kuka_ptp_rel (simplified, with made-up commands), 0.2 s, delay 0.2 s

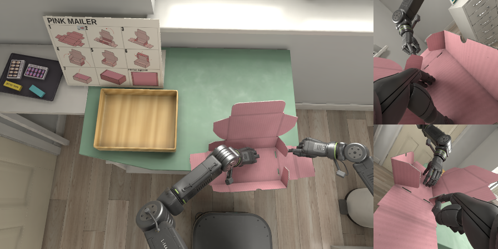R joints 21 42 -37 84 96 -55 -72, 476 -180 808, 7 25 -97, 26 93 26, 0, tips 27 65 79, 24 92 102, 5 34 54, -8 31 49, -18 32 46. L joints 30 31 -58 95 60 -53 -36, 436 36 793, 5 -1 -100, -20 98 -2, 81, tips 13 6 103, 17 -90 104, 3 -90 105, -10 -90 102, -24 -87 86. Torso joints 775. Base. Camera 282 252 1829, 28 1 -96, 2 -100 0

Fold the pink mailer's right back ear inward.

R: PTP_REL {A1 -0.92, A2 -2.23, A3 -0.93, A4 3.04, A5 -13.92, A6 1.76, A7 16.17}
L: PTP_REL {A1 0.01, A2 -0.01, A3 0.01, A4 -0.06, A5 0.05, A6 0.01, A7 -0.06}
L: GRIP(68.8)
